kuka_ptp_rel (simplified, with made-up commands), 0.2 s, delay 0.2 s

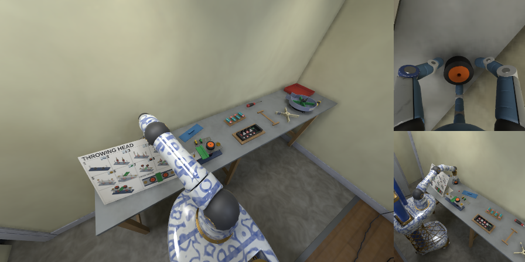R joints -17 71 -16 54 19 53 1, 689 111 22, 8 2 -100, 100 -1 8, 69, tips 0 -43 147, 36 21 147, -37 21 146. Torso joints 579. Base. Camera 10 113 803, 59 -32 -74, -48 -88 0

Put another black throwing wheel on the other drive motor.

PTP_REL {A1 -0.01, A2 -0.03, A3 0.00, A4 0.06, A5 0.00, A6 -0.03, A7 -0.01}
GRIP(69.6)
SET_thumb({thumb_x 0.0, thumb_y 2.0, thumb_z 0.0})
SET_index({index_x -2.3, index_y -1.3, index_z 0.0})
SET_middle({middle_x 1.6, middle_y -1.4, middle_z -0.1})
